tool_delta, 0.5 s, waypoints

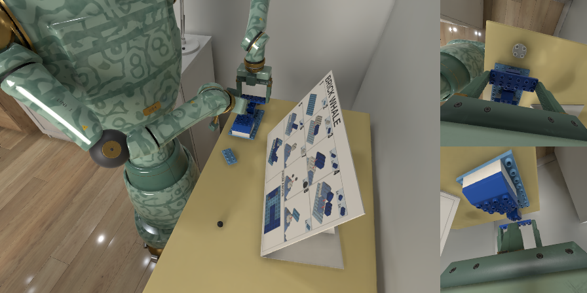R 40 559 697, 45 63 63, -84 6 53, 0. L 84 576 763, 1 100 -1, 93 -1 -36, 95. Base. Camera 646, -5 74 67, 100 7 0

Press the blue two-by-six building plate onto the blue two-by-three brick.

R493499524501494509501 L500497502500500500490 B500500501
